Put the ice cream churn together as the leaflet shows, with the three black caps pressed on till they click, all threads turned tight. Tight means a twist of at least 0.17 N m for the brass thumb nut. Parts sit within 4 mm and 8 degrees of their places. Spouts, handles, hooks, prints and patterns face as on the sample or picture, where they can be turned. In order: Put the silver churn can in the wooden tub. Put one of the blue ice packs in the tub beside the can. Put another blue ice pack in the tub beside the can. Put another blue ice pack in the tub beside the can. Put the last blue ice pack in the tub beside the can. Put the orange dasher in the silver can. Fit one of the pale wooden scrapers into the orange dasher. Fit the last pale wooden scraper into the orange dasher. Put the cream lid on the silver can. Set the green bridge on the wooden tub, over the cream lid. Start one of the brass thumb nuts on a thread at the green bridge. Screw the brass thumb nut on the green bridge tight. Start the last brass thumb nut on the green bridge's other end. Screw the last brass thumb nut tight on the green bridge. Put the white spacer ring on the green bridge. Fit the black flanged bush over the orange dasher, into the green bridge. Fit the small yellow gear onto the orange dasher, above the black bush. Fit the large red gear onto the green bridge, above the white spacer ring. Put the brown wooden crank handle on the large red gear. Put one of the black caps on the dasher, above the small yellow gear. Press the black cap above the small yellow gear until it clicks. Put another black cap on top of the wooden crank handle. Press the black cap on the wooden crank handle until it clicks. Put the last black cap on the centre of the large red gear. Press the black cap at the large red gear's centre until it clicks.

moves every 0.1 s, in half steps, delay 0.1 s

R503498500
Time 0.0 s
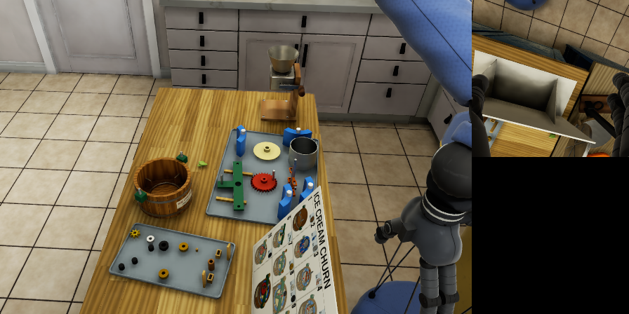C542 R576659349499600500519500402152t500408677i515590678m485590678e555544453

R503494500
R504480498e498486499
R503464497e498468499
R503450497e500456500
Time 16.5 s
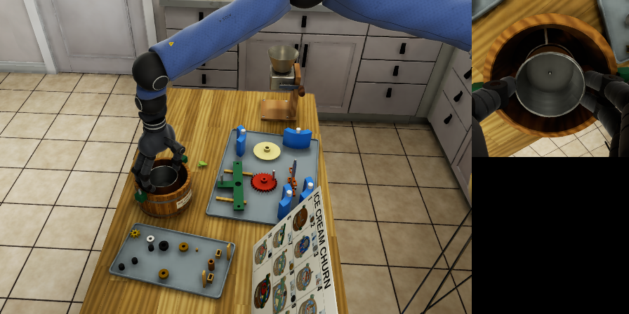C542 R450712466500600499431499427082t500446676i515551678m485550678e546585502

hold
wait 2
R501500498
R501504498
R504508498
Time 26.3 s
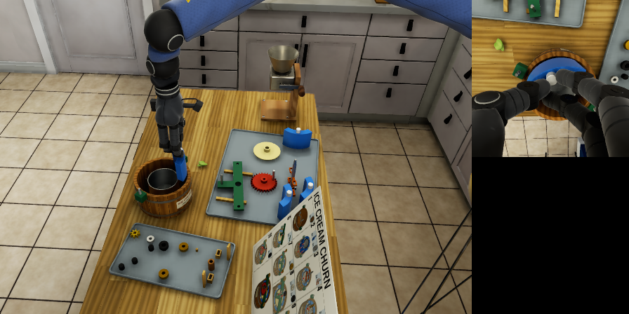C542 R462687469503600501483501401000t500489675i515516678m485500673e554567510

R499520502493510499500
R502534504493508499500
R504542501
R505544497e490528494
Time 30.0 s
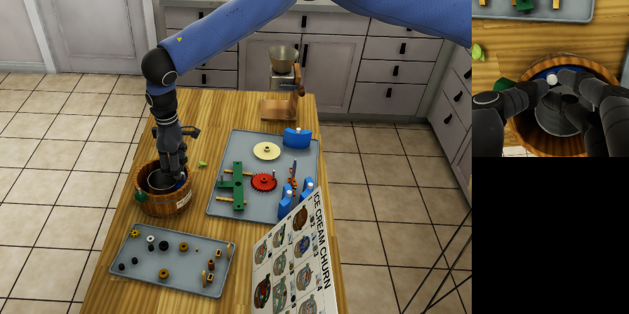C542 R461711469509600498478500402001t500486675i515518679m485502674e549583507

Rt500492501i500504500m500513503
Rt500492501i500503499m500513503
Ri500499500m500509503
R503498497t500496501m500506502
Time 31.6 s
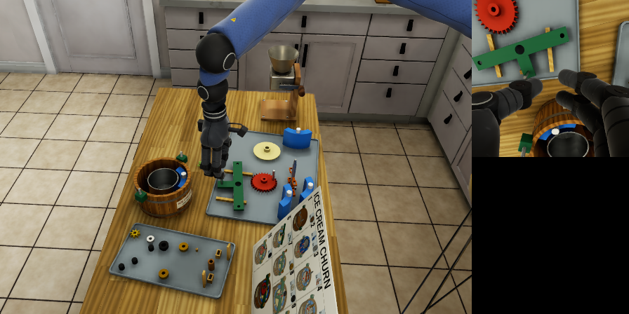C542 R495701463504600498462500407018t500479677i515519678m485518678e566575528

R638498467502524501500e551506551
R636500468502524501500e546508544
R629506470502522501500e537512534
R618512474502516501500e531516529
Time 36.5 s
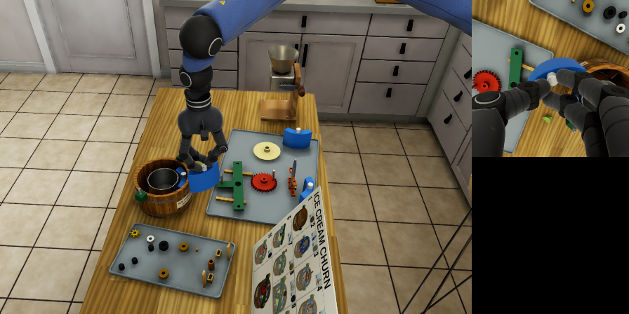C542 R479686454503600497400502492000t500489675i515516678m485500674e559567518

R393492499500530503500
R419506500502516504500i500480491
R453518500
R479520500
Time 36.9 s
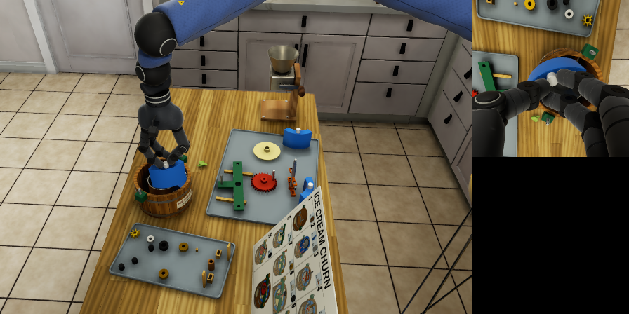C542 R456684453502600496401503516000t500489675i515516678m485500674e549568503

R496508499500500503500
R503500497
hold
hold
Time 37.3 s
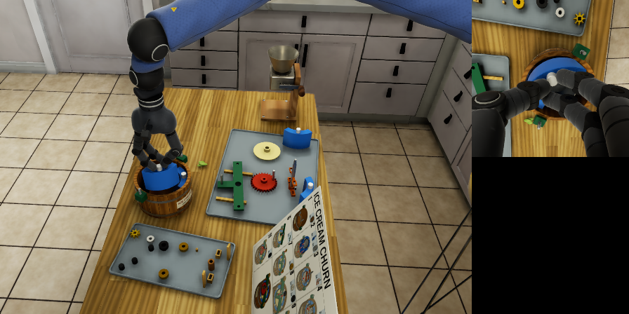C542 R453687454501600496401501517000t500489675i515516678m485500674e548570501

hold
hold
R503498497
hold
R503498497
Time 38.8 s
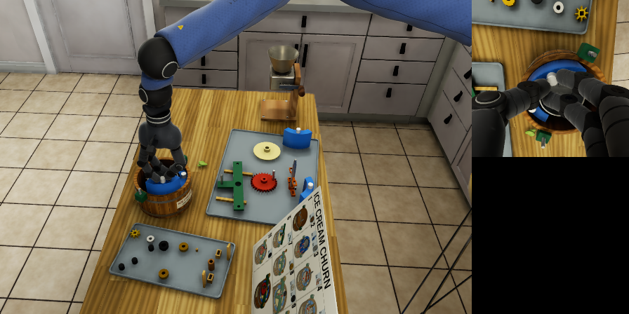C542 R454699453497600497403498523000t500489676i515516678m485500674e548577504

R504510498499500502500t500505498
hold
Ri500489496
hold
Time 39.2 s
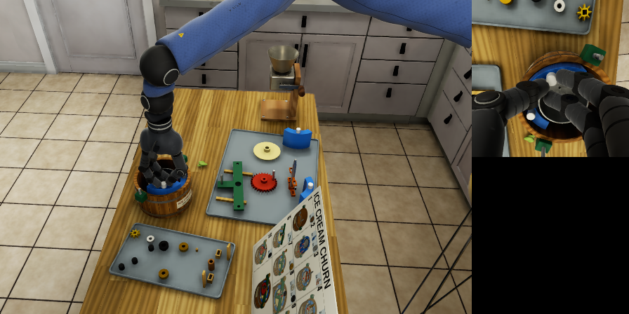C542 R454703453497600496403498523000t500487676i515516678m485502675e548580505

hold
hold
R501498498498500499500
R500502500497500495500
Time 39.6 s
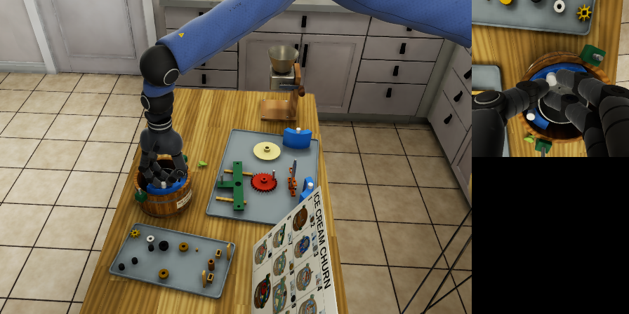C542 R454703453497600496403498523000t500487676i515516678m485502675e548580505

R497506500495498493500
R497510500495498493500t500508497i500489496
R499514502495498493500t500512495i500488495m500497499
R500516500t500515493i500487495m500496498
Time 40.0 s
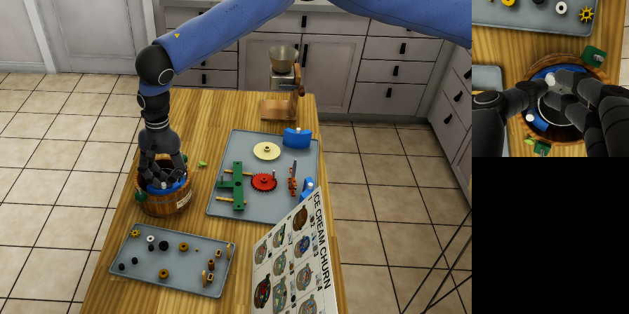C542 R454703453501600493402502522000t500486677i515514677m485502675e547582503

R501496498502500501500t500519491i500486495m500494497
Rt500520491i500487496
Rt500518492
Ri500485494
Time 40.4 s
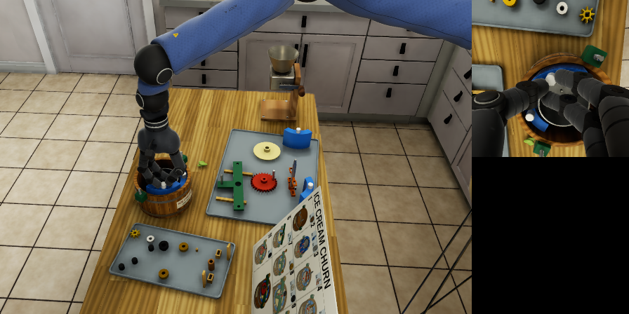C542 R454704453501600492402503521000t500487676i515514677m485499673e547582503

hold
hold
R501494498500500497500t500519491i500483493m500495498
R501490498
hold
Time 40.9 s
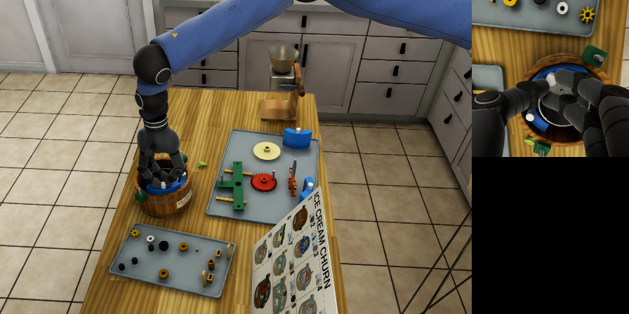C542 R453703453502600492402504521000t500487676i515515677m485499673e547582503

hold
hold
Rt500513494i500485494m500499499
Rt500507497i500490496m500503501
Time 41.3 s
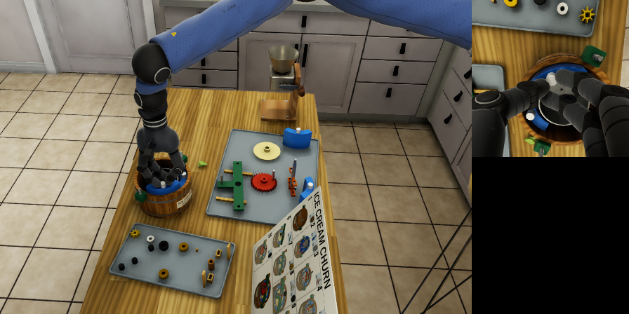C542 R454703453502600492402504521000t500488676i515515678m485499674e547582503

R501494498i500490497
hold
Rt500507497
hold
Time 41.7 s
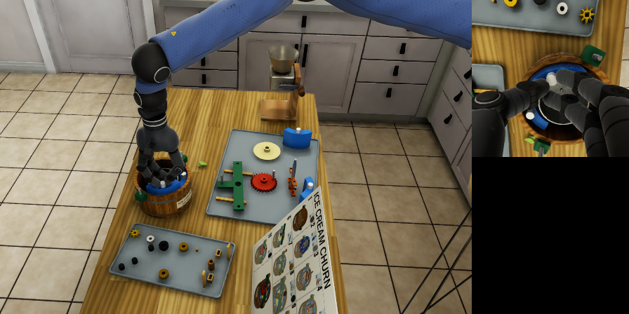C542 R453702453502600492402504521000t500487676i515516678m485501674e547581503

hold
R503500497
R503504497497500500500
R501508498
R502508501497498500500
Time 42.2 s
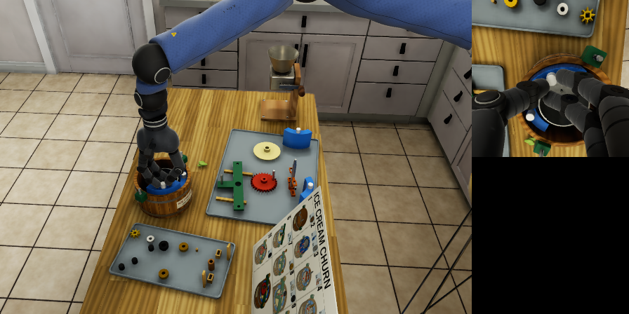C542 R453703453502600491402504521000t500487676i515516678m485501674e547582503

R503508500496498499500
R503508500
R503510500497500500500
R501510498
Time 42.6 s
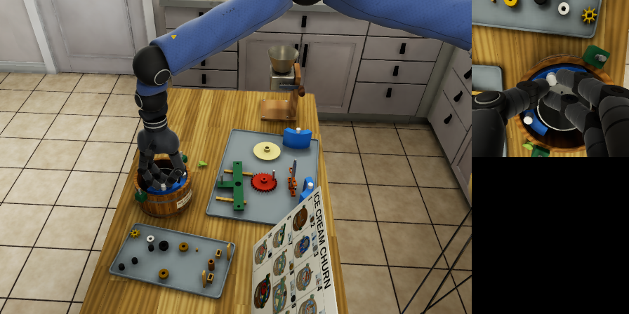C542 R453706454503599489402505520000t500487676i515516678m485501674e547584504

R503508500497500500500
R503506497
R501508498
R503508497
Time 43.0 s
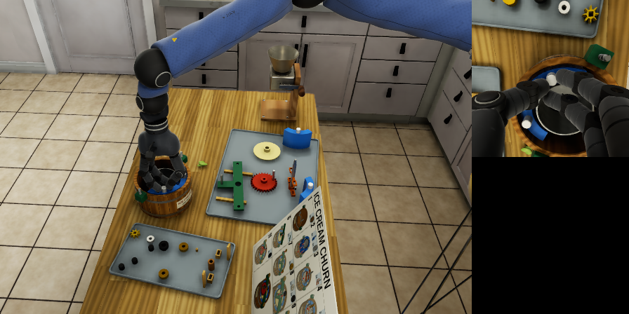C542 R454708454503599487402506520000t500487676i515516678m485501674e547586505

R503508497
R503508497
R503506497
R503502497
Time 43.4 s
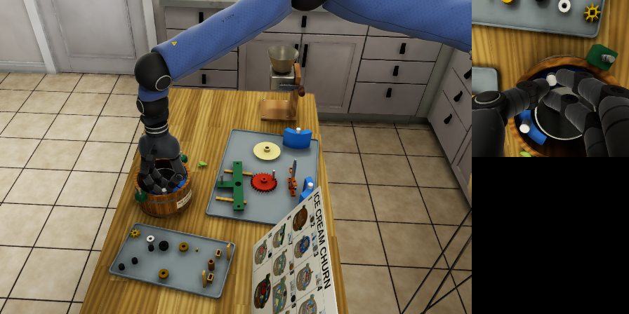C542 R453711454503599487402506520000t500487676i515516678m485501674e547588504

Rt500508497i500488495
Rt500510496i500486495m500499500
Rt500512495i500485494m500497500
Rt500507497i500492497m500499500
Rt500501500i500499500m500501500
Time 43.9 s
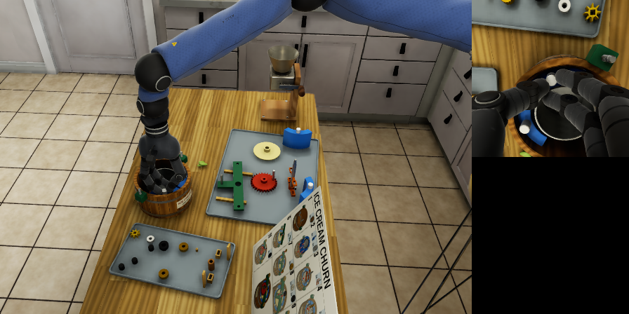C542 R453711454503599487402505520000t500487676i515515678m485500674e547588504

Rt500498500i500502500m500503500
Rt500497500i500503500m500504500
R501500498t500496500i500504500m500505501
Rt500494500i500505500m500511502
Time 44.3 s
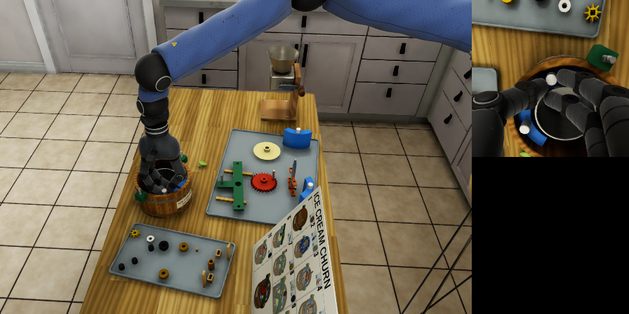C542 R453711454503599487402506520002t500485676i515517678m485503674e547588504

Rt500494500i500506500m500516503
Rt500494500i500505500m500514503
Rm500508502
Ri500500501
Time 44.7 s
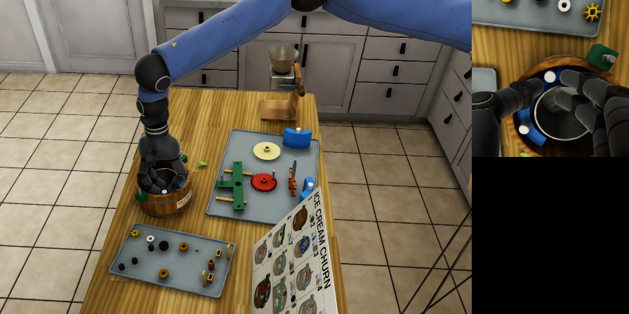C542 R453711454503599487402506520018t500479676i515522678m485517677e547588504

Rt500502500i500499500m500499500
Rt500508498i500494499m500495499
Rt500514495i500490497m500491497
Rt500513495i500490497m500491497
R503496500t500494502i500502501m500504501
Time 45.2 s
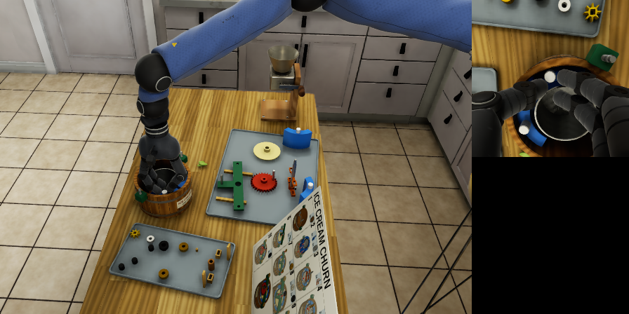C542 R453711454503599487402505520004t500488673i515516676m485513676e547588504

R502494501t500489504
R502486504t500487505i500505502m500508503
R503472503t500495502i500502501e500484497
R518462500
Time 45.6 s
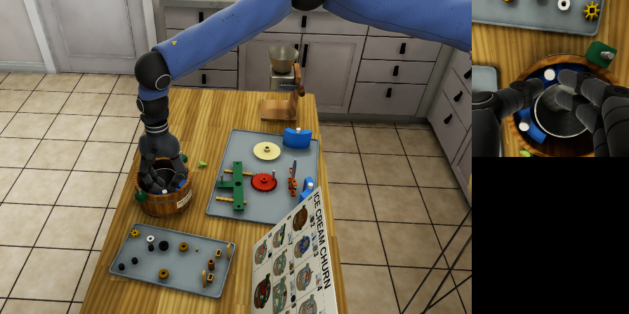C542 R453710455503599487402505520017t500478677i515519678m485518678e547588505

R548460499500496500500t500502499
R580464502500486500500
R608472505503474500500e545470561
R624478505506464500500e548464558
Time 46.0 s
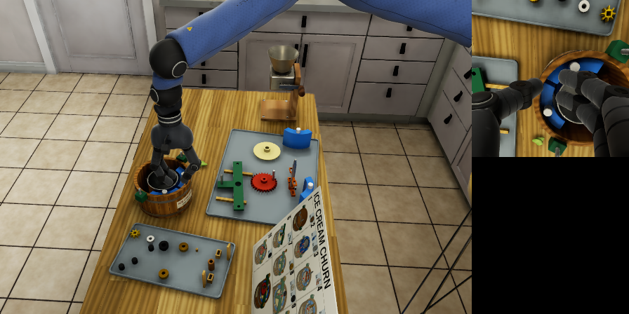C542 R465702456503599488401505514017t500479676i515519678m485519678e553582513

R631486503506456500500e550468558
R631492503506452500500e550476555
R631492503506450500500e548474548
R632494504504450501500e549478547
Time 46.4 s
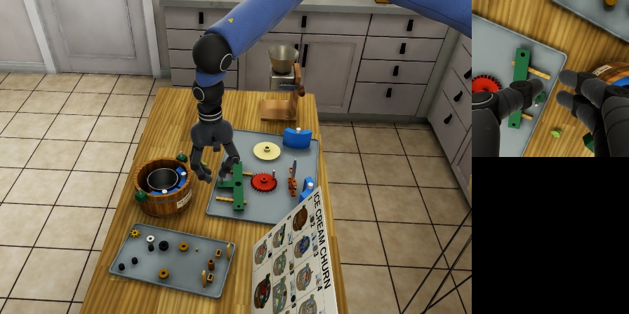C542 R492700457504600494402503482017t500480676i515519678m485519678e564574526

R632496504503450500500e553484549
R632496504503450500500e551486545
R632500504504452501500e551488542
R632502504503452503500e553494542
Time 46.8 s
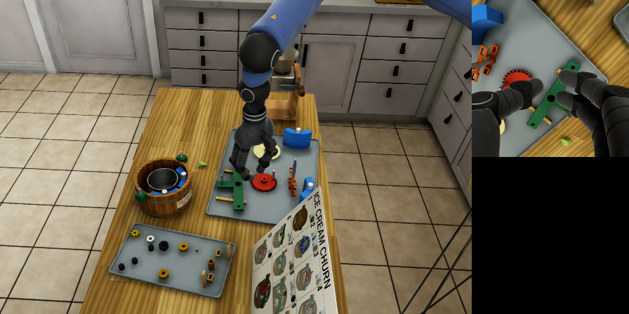C542 R519699459503600498414502448017t500480676i515519678m485519678e576569537

R634504503503454503500e553500542
R627508505503462503500e550506540
R612516503503474500500e540516533
R587524502501486498500e532522530
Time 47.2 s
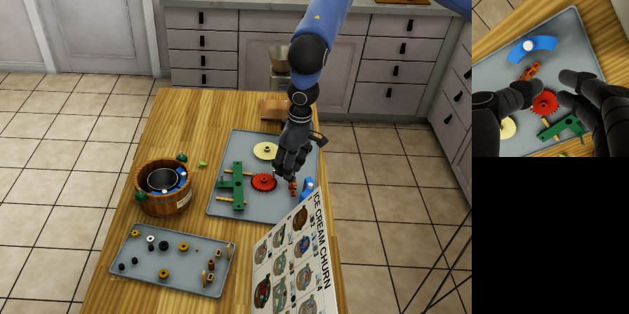C542 R546701461500600501434500425017t500480676i515519678m485519678e587568545

R552526500500494497500
R525522498
hold
hold
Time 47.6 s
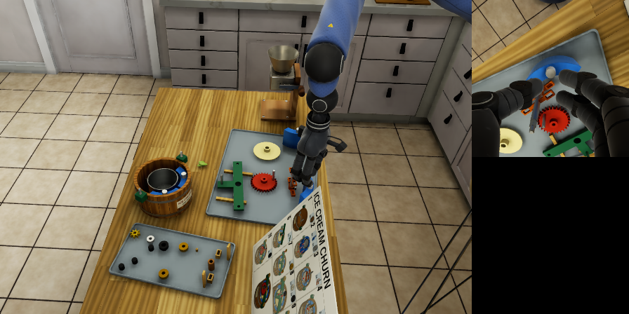C542 R556706461501600501437501422017t500480676i515519678m485519678e590572549

hold
hold
R504508498500502500500t500496500i500503500m500504500
R503518497499502502500
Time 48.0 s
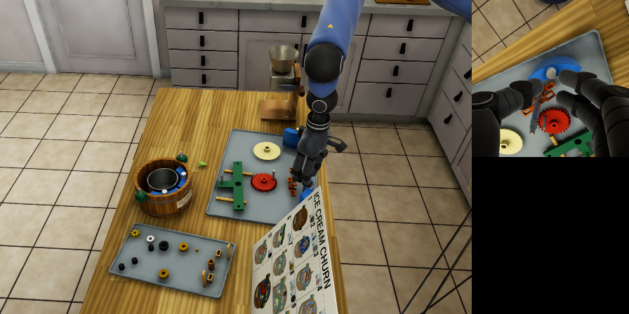C542 R556706461501600501437501423017t500479676i515519678m485519678e591572549

R503522497499502502500
R501520498
R501516498
R503512497
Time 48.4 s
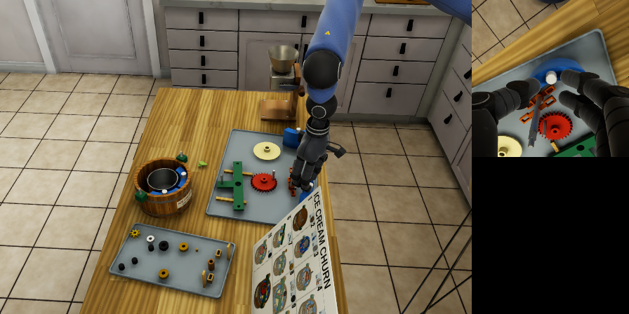C542 R556711461500600500436501423024t500476676i515522678m485522678e590576549

R503506497
hold
hold
Rt500504500i500496500m500495500
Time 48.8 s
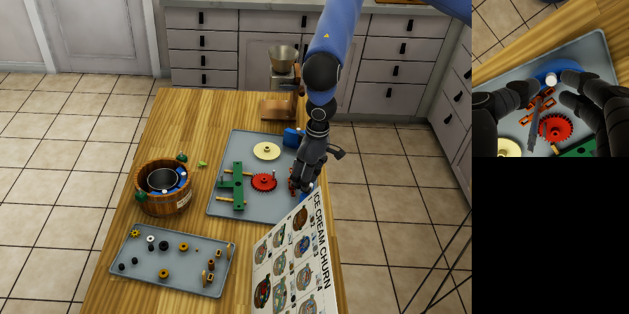C542 R556712461500600500436500423024t500476676i515522678m485522678e590577549

hold
Ri500496500m500495500
Rt500504500i500496500m500495500
Ri500496500m500495500
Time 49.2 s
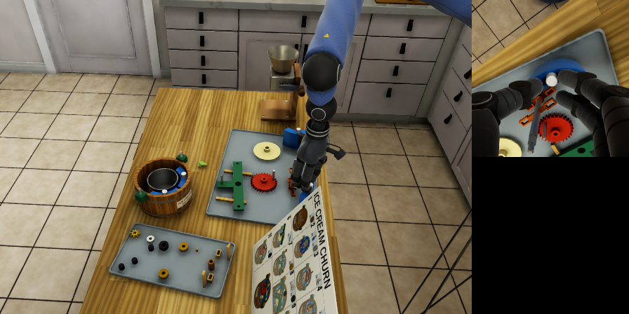C542 R556712461500600500436501423016t500479676i515518678m485518678e590577549

Rt500503501i500496501m500495500
Rt500503501i500501501m500495500
Rt500504500i500502500m500495500
Rt500505500m500495500
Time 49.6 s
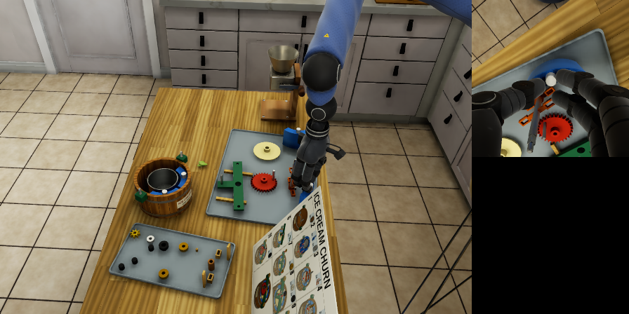C542 R556712461500600500436501423009t500482677i515516678m485512678e590577549

Rt500505500m500495500
Rt500504500
Rt500502499i500497499m500497499
Rt500509495i500491497m500493496
Rt500516491i500485494m500488493
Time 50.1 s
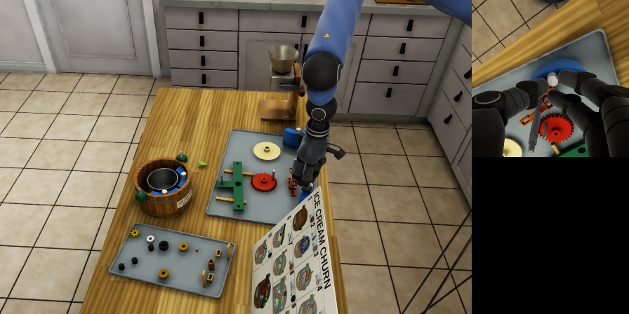C542 R556712461501600501436501423003t500487676i515519678m485507678e590577549

R501492496t500518491i500484494m500487493
R501476496e510484503
R497450495500496500500m500493497e511466499
R491422489500492500500i500484494e516450500
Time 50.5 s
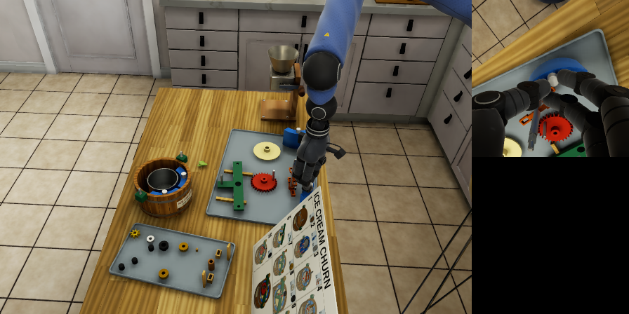C542 R556711461500600500436500423000t500489674i515517677m485500674e590576549

R477402484500478500500e511440491
R457394477500462500500e501432483
R431400476500446500500e489438473
R409414478501434498500e474444463
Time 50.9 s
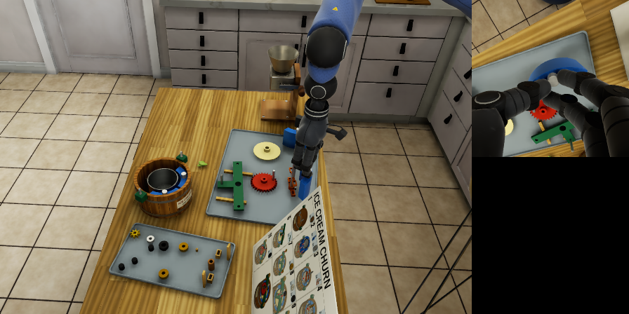C542 R551693459500600500449500414000t500489674i515517677m485500674e591563547

R391436484501428498500e465456458
R381454492500426500500e461470457
R377470504500426500500e459478458
R378482512500426500500e456484456
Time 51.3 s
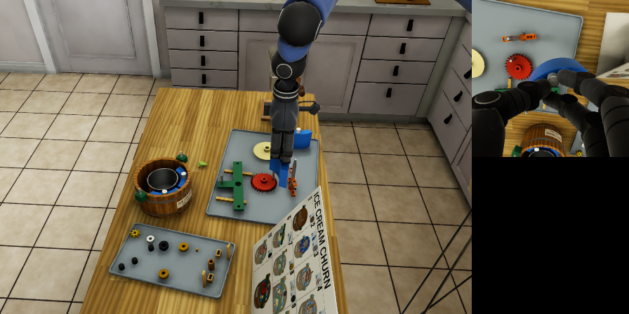C542 R529678456501600501497501400000t500490674i515517677m485500674e584552538

R377490519502428501500e455486451
R377494525500428503500e455492451
R376498529500426503500e455496451
R378504536502426504500e453500447
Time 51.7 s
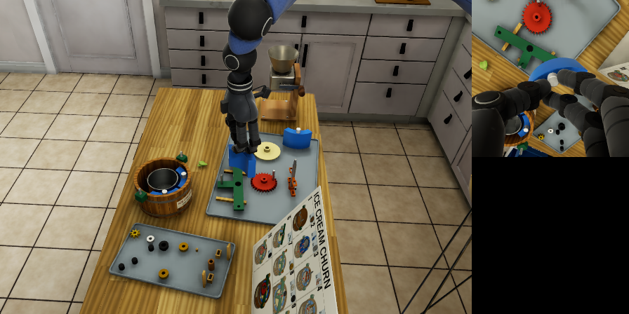C542 R503676459502600501548500412000t500490674i515517677m485500674e574548527

R381508539502426504500t500515493i500483493m500492496e451502443
R382510542502426504500e448504438
R382512542502432504500e447528448
R382516542503440505500e443570462
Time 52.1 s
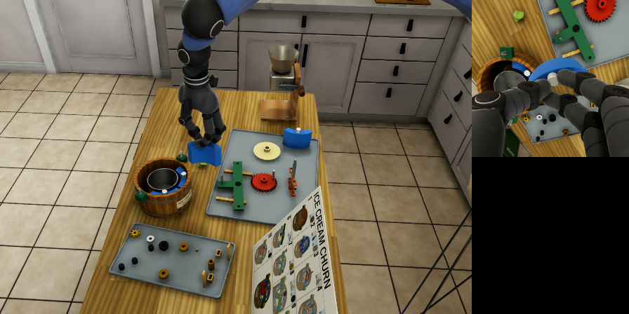C542 R477678468501600502586500450000t500489675i515517677m485500674e564547514

R390522541503454505500e444576461
R404528537503470503500e447560448
R428526523503484503500
R458526509
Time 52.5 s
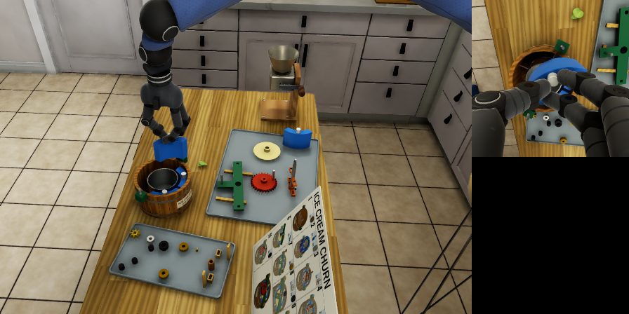C542 R453682476500600502598500482000t500489675i515517677m485500674e553559505

R485522503
R499510502
hold
hold
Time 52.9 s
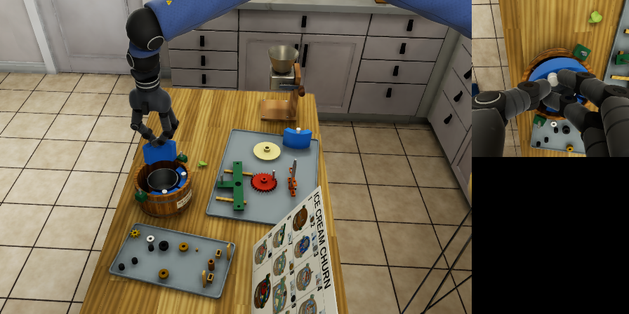C542 R447687478499600503599501484000t500489675i515517677m485500674e549563500

hold
hold
hold
R503498497
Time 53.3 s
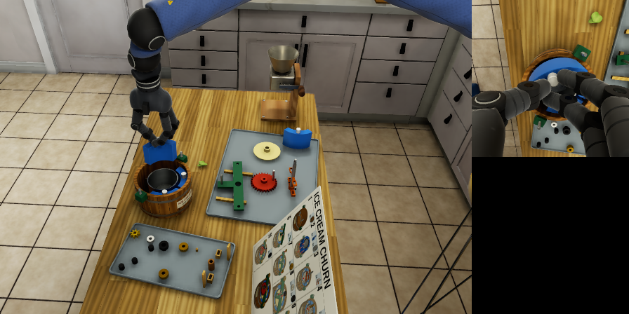C542 R447687478499600503599502484000t500489675i515517677m485500674e549563501

R503498497
hold
hold
R497508495500506497500
R492520494500512494500i500482493
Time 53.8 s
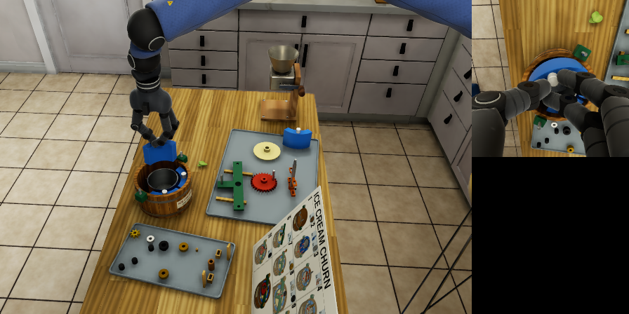C542 R447687478499600503599502484000t500489675i515517677m485500674e549563501

R495536493
R498542499500504500500
R503544503e487548497
R505540504e489556501
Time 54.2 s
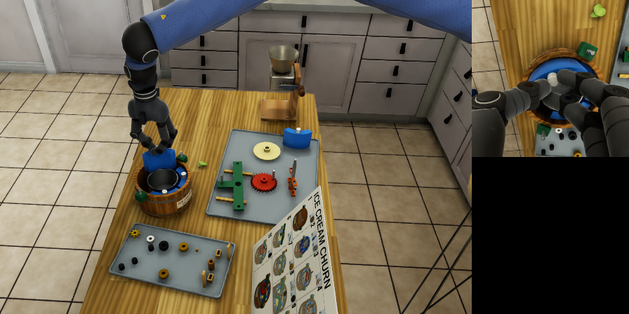C542 R445696478502600503598499478000t500489675i515517677m485500674e546569497

R503532500e488548495
R503524497502500501500e489534491
R501510496
hold
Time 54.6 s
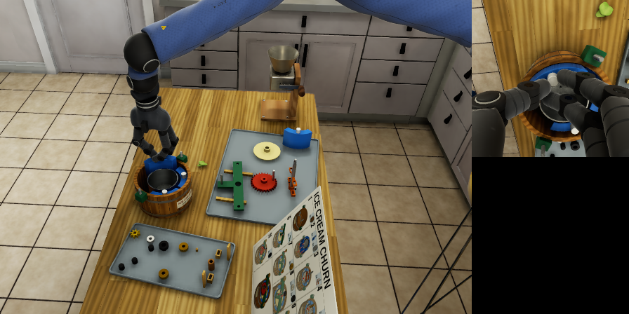C542 R446703478502600503598499478000t500489675i515517677m485500674e545577499

hold
hold
hold
hold
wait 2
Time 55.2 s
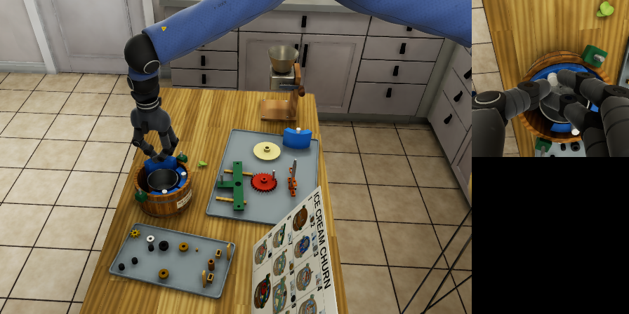C542 R445703478501600503598499478000t500489675i515517677m485500674e545577499

hold
R504498498t500514493i500481492
R503502497503500500500
R503508497506502500500
R502508494507502501500
R504508495506502502500
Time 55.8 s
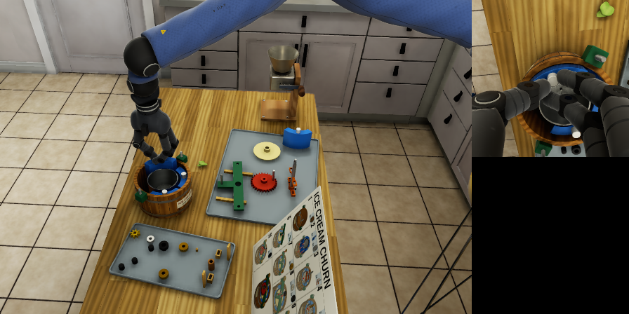C542 R445705478502600506597500478000t500489675i515517677m485500674e545578498

R504508495504502501500
R504508498
R503508497503500500500
R503508497
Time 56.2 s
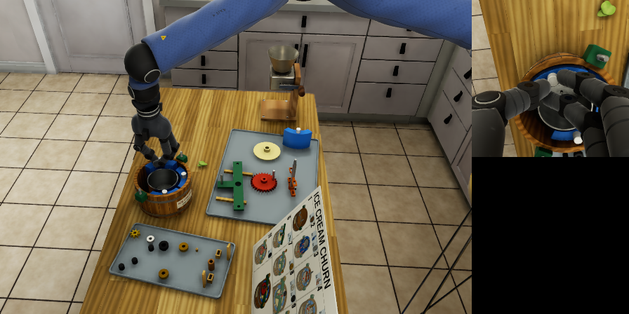C542 R446707478501600508597501477000t500489675i515517677m485500674e544579497

R502508494
R503508497502500501500
R503508497
R503510497
